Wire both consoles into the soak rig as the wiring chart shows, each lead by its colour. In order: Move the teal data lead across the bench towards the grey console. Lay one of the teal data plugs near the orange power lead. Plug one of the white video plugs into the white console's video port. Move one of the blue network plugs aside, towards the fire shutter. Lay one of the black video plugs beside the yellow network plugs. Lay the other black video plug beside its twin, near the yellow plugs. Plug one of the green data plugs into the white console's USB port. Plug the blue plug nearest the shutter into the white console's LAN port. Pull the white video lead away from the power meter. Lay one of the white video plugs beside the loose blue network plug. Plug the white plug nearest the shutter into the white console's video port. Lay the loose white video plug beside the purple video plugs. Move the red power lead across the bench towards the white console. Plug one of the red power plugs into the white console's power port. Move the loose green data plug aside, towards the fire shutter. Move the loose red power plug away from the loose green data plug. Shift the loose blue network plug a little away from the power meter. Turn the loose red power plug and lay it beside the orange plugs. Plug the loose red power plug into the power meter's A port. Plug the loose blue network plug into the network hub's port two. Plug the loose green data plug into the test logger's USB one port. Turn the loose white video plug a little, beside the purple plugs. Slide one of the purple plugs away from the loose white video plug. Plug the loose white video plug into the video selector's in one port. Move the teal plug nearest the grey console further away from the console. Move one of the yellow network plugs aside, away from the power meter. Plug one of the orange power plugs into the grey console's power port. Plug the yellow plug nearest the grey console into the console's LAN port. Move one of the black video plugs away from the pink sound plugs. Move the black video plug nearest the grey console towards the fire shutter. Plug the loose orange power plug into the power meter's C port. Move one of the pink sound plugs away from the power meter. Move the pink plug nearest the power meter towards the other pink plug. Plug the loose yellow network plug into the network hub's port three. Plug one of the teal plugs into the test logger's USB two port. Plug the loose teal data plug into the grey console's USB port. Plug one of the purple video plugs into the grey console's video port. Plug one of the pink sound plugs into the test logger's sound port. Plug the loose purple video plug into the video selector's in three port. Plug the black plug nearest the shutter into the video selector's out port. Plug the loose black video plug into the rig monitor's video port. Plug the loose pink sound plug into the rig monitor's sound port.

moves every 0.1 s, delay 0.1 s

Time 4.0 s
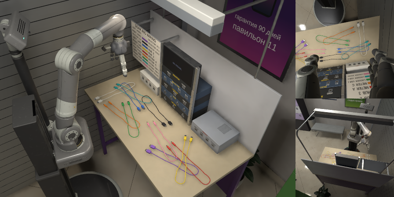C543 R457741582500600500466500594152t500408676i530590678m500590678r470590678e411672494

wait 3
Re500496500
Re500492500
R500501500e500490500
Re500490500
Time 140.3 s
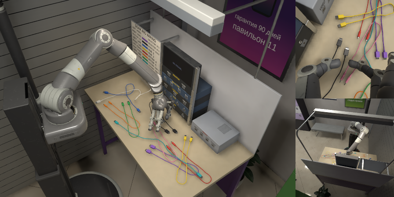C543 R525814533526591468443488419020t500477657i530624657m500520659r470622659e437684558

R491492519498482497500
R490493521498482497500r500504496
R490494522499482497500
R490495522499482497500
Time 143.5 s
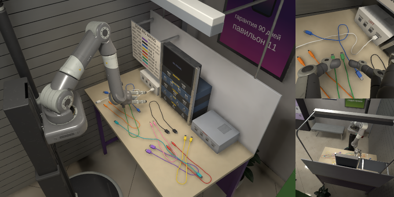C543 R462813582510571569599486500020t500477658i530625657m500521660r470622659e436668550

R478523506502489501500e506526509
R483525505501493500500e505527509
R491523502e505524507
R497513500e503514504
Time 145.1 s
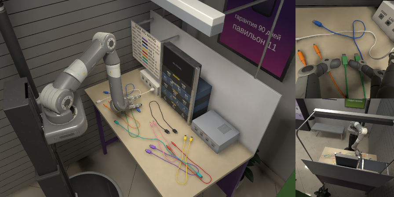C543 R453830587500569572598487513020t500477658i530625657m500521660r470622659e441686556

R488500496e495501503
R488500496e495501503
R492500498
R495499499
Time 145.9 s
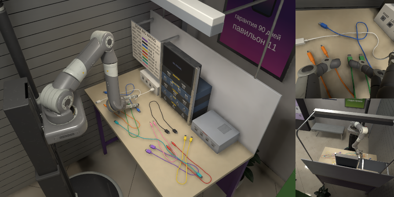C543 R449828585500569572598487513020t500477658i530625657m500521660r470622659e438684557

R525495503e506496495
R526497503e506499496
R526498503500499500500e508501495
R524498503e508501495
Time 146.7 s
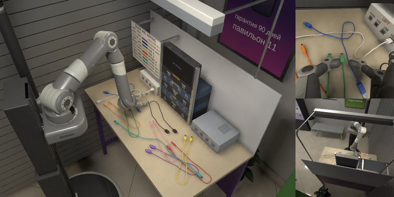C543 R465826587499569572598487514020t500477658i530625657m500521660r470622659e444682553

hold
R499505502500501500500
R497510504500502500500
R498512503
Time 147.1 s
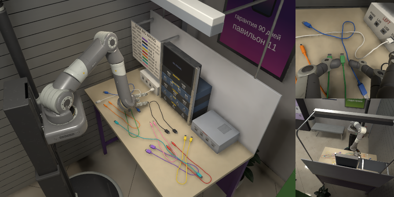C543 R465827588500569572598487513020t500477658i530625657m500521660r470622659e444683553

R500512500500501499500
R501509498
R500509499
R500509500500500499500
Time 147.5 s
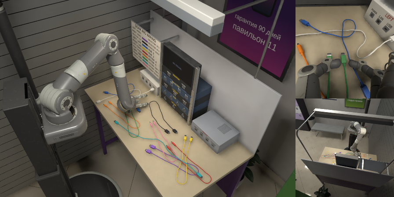C543 R465830588501569572599487511019t500478657i530625657m500521660r470622659e445686554

hold
hold
R500503502e494503505
R499499505t500498502
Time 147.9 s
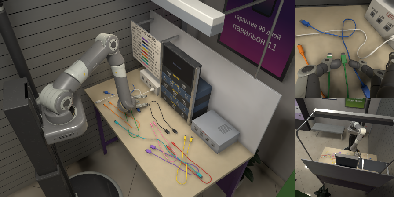C543 R465830588500570572599489511019t500478657i530625657m500521660r470622659e445686553

R500498505
R503499503
R508500502
R512500503
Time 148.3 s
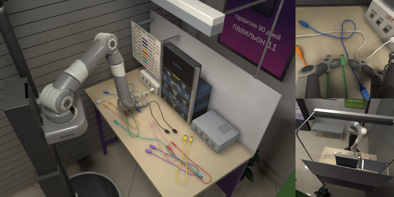C543 R465830590501569572598487512021t500477659i530625657m500521660r470622659e443686554

R514500503
R513500503
R509500502t500501500
R504499501t500501499
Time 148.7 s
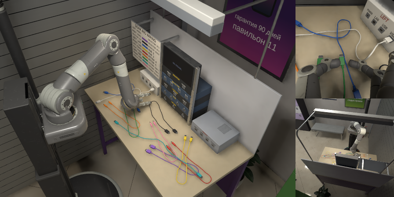C543 R471829592501569572598486511021t500476659i530625657m500521660r470622659e445687553

R499496500e496497502
R497493498
R497491495
R499491492
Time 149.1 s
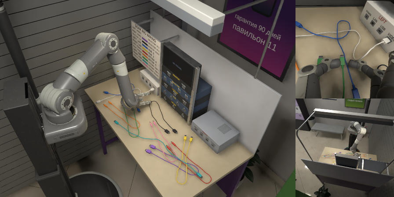C543 R471827591501569572598486511020t500477658i530625657m500521660r470622659e445685553

R501494494
hold
hold
R499506502
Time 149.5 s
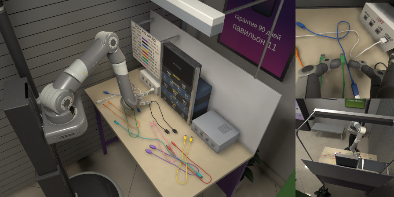C543 R471825589501569572598486511020t500477658i530625657m500521660r470622659e445683552

R499511503500501501500
R499513502
R500511500e501511503
R501507499e498508504
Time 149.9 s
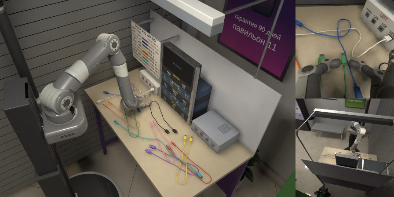C543 R470830590501569572599487511020t500477658i530625657m500521660r470622659e446686552

R500504499e499504502
R498503499r500505495
R496502498r500505495
R495502498r500505495
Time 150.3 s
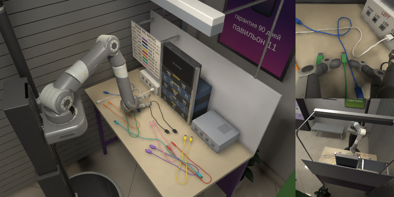C543 R470831590502569572598486511020t500477658i530625657m500521660r470623658e445689554

R495502499r500505495
hold
Rt500499501r500503496
R499501499
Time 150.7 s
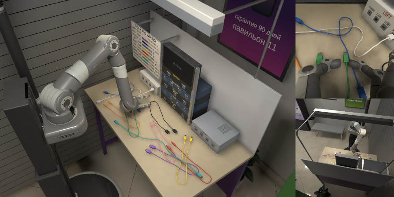C543 R469832590502569572598486511019t500478657i530625657m500521660r470626656e445689554

Rt500498502r500501498
Rt500502501m500496500r500500499
Rt500504501m500495500r500500499
Rm500495500r500500499
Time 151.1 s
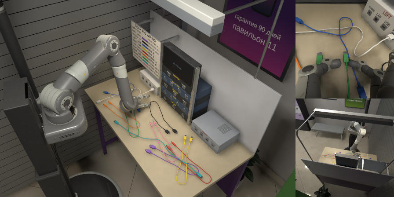C543 R469832589502569572598486511017t500479658i530625657m500519660r470624657e445688554

Rt500504500m500495500r500501499
Rt500504500m500495500r500501499
Rm500495500
Rt500500499i500499501m500496498
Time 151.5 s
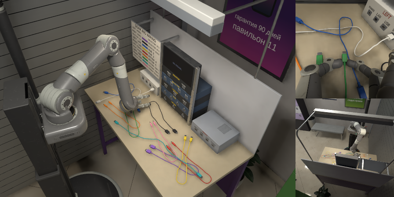C543 R469832589502569572598486511009t500483658i530625657m500515661r470624658e445688554

Rt500503498i500494505m500493496r500497502
Ri500493506r500493506
Ri500492506r500491507
Ri500492506r500491507
Ri500492506r500492507
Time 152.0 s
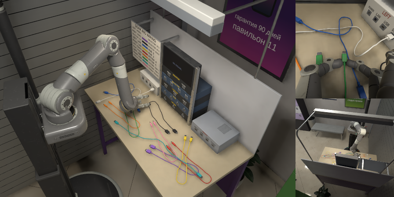C543 R469831589503569572598485510008t500482658i530618662m500514661r470620661e445688554

R497502501i500492505
Ri500492505r500493505
Ri500492505
Ri500493504
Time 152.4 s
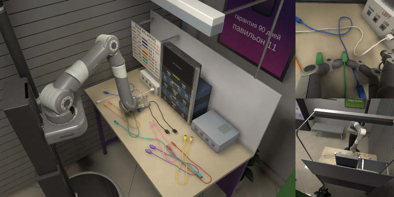C543 R469831589503569572598485510008t500482658i530608669m500514661r470619662e445688554

R499501500t500505497i500495503m500491495
R500500500t500507496i500495502m500488493
R501498500500500502500i500495502
R500495500i500495502r500492506
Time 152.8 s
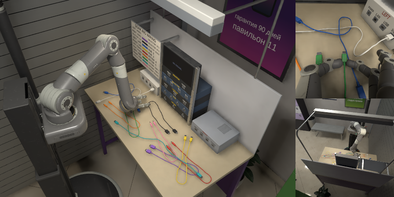C543 R469831589503569572598485510008t500482658i530601673m500514661r470618663e445688554

R499492501502500502500i500497502r500492506
R500487501505501502500r500492505
R502484501509504502500t500506497i500498501m500489495r500492505
R502486502512508502500m500490495r500493504e517502488
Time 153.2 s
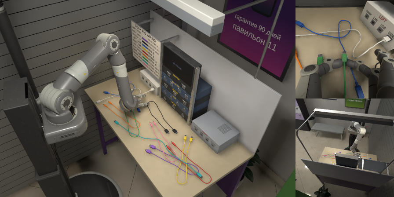C543 R469828589503567574599486509008t500482658i530596676m500514661r470609669e447686552

R502489503513510501500r500493504
R501492503513512500500t500507496m500489494
R503494504513513500500m500488494r500496502
R503495505512514500500r500497501
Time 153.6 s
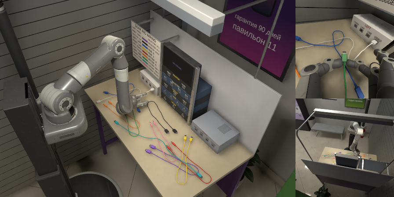C543 R471822591514553584599487492008t500482659i530595676m500514661r470601674e454688546

R504495507509515499500r500497501e512513493
R505496509505517499500m500488493r500497501e503507499
R507497511501518500500m500489494r500496501e497500503
R508498512498518501500m500488493e491495507
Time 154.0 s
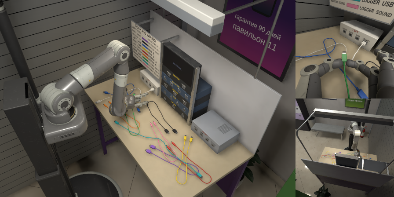C543 R473819594534542584594489468008t500482659i530595676m500514661r470597675e460693543

R508499514497517502500e486491511
R507500514496517503500
R507499514496517503500
R507500512496518503500
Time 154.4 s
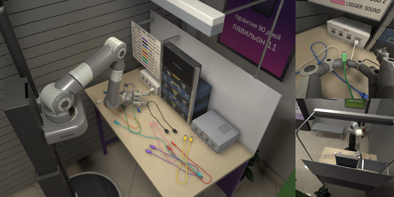C543 R477819599553546571583490445008t500482659i530595676m500514661r470594676e455689547

R507500512496518504500
R506499512497518504500
R505499511498517503500
R504500510498518503500
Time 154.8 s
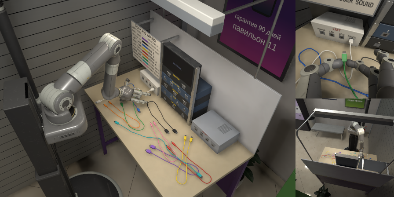C543 R481819604567553552565491425008t500482659i530595676m500514661r470594676e448687551

R505500514497516504500
R507500522496513506500
R511502529495509509500
R516506533494504511500
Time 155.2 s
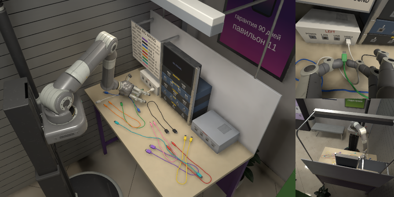C543 R484819610574559533547491412008t500482659i530595676m500514661r470594676e443686555

R519507530495500509500
R520506522498499505500
R516505513
R508503505
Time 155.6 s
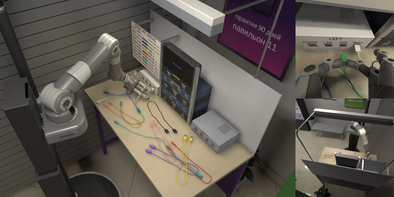C543 R491823623567569526544491411008t500482659i530595676m500514661r470594676e445690554

Rm500489494
Rt500505497i500499501m500492496
Rt500504498i500501500m500493497r500502500
Ri500503499r500504499
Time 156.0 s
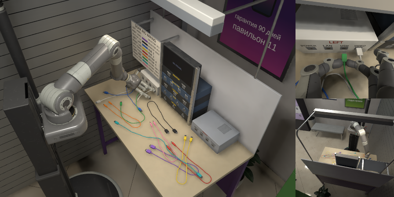C543 R493824624567570527545491411008t500482659i530595676m500514661r470594676e446691554

R501498499502498501500m500493496
R503496499504495503500
R504497499504496502500
R503499500502498501500t500505497m500492495r500499500
